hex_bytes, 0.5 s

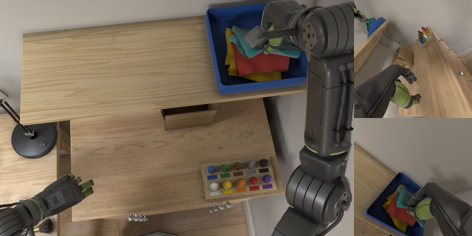R 192 557 353, 0 100 0, -13 0 99, 0, tips 15 35 126, 24 47 125, 8 49 126, -10 43 56, -22 42 51. L -263 887 81, 1 95 30, -89 15 -43, 35, tips 15 -22 125, 24 -72 125, 6 -72 125, -10 -40 66, -21 -39 59. Base. Camera 1044, 1 95 32, 100 -1 0

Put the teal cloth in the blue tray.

80777F90380D8007F3FFF800800800800800800800800800800800800800800800800800800800800800A1F800800800800800800800800800800800800800800800800800800
